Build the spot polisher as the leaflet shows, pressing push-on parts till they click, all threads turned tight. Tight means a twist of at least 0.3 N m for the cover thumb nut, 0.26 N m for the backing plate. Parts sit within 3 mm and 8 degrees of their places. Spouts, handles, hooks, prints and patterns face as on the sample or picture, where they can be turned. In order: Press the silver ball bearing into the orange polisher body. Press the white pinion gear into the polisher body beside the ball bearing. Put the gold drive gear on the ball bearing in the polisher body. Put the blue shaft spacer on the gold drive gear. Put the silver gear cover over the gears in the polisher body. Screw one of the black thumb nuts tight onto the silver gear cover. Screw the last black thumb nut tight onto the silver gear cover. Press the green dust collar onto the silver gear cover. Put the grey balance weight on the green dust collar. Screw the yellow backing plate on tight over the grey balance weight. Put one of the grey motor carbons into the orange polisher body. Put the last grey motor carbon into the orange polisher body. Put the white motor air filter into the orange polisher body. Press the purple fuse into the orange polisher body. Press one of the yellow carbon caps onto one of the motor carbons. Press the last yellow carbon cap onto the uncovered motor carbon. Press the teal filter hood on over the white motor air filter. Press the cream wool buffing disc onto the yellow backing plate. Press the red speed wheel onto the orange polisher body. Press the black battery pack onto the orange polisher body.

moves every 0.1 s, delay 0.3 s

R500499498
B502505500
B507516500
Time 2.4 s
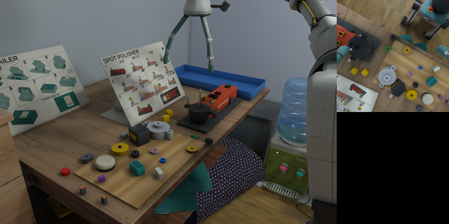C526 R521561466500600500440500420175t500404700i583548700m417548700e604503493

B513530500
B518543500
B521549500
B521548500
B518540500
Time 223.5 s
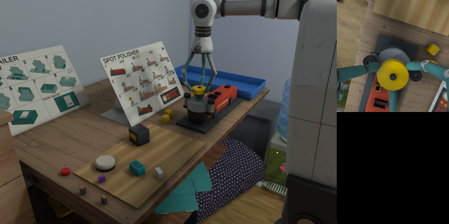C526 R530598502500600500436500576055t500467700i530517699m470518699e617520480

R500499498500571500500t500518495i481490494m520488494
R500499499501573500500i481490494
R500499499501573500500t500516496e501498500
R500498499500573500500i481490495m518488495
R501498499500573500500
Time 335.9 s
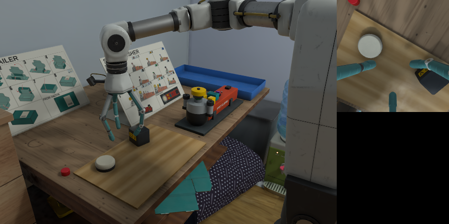C526 R460613438500600500559500581072t500458699i537521699m463521699e543523472

R491518489
hold
hold
R501499499500500500500
hold
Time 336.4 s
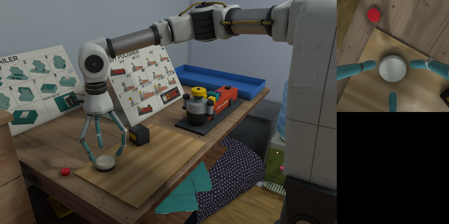C526 R449622427500600500559500581072t500458699i537521699m463521699e529529462

hold
R501510499
R501520499
R501527499
R500525499t500503500i498499500m502499500
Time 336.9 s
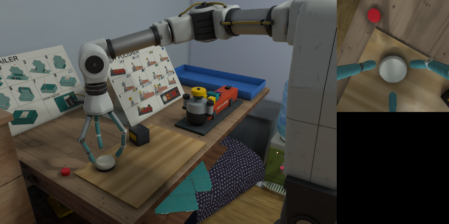C526 R449623427500600500559500581072t500458699i537521699m463521699e528530462

R500516499t500505500i496498500m504498500
R501508499t500505500i496498500m504498500
Rt500505500i496498500m504498500
Rt500505500i496498500m504498500
Rt500505500i496498500m504498500
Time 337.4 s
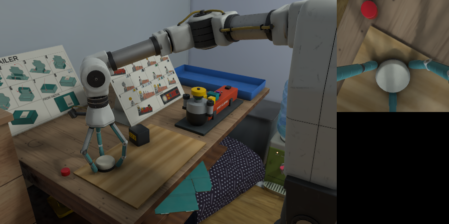C526 R449632427500600500559500581066t500461699i534520699m466520699e528535460

Rt500505500i496497500m504498500
Rt500503499i496498499
R500497499t500506498i491494498m509494498e499496500
R501487499t500510497i486491496m514491496
R503476501t500511498i486492497m515491496
R513466510m514492497
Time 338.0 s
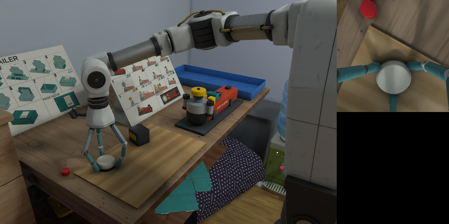C526 R449633427500600500559500581057t500467700i531518700m469518700e528535460

R524462521t500510498i486492497
R536464531
R542469537
R545473540
R546474540
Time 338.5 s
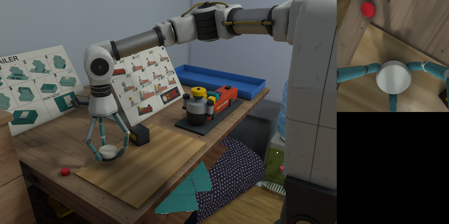C526 R454621432500600500559500581055t500468699i530517699m470517699e536527468

R546474540
R546474540
R546474540
R546474540e554487513
R546474540e554487510
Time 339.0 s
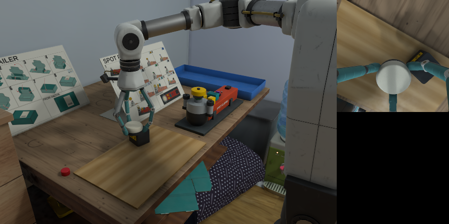C526 R472611448499600500559500581055t500468699i530517699m470517699e555521477

R546474540
R545475540
R545474541
R546474540
R546474540
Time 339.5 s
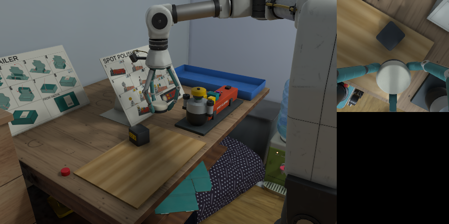C526 R493600466499600500559500581055t500468699i530517699m470517699e580516483

R546474540
R545477540
R544487539e539499493
R541499536
R528512524
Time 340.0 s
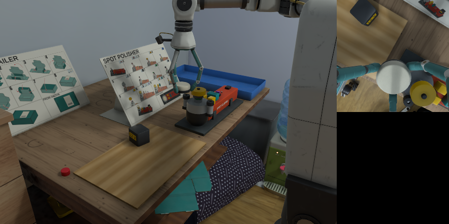C526 R513589484499600500559501581055t500468699i530517699m470517699e603514482

R515519512
R504516503
hold
R500501498
hold
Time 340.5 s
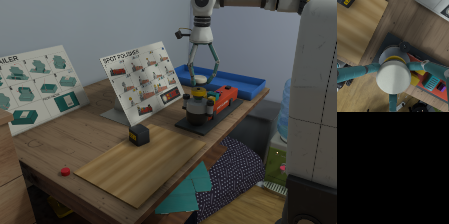C526 R529590498500600500559501581055t500468699i530517699m470517699e616515480

Ri485493497
hold
R500501498
R500502498
R500503498
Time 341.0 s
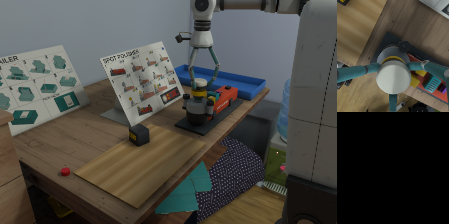C526 R529592498500600500559500581055t500468699i529518699m470517699e616516480

R500503498
R500503498
R500502499
R500501499
Rt500509499i486491497
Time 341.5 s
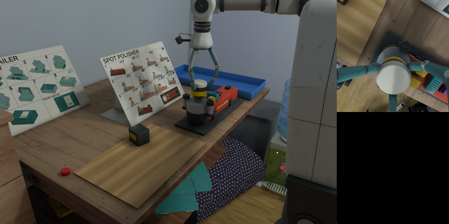C526 R529593498500600500559500581055t500468699i529518699m470517699e616516480

hold
hold
hold
R500499498t500511498i485492496m516492496
R500500498t500508498i488494497m512494497
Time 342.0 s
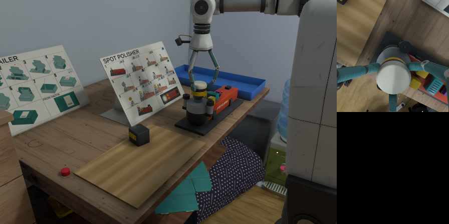C526 R529594498500600500559500581055t500468699i529517699m470517699e616516480

Rt500503499i496498499m504498499
R500498499t500499500i501500500m499500500
R500497499t500498500i501500500m499500500
R500495499t500498500i501501500m498501500
R501490499t500498500i502501500m498501500
R501484499t500495500i503502500m496502500
R501480499i503502500
R500480499i502501500m499501500
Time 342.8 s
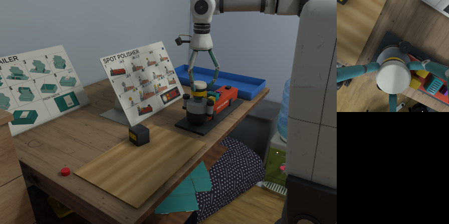C526 R529594498500600500559500581060t500465699i531518699m468518699e616516480

R500485499
R500491499
hold
hold
Rt500502500i498499500m502499500
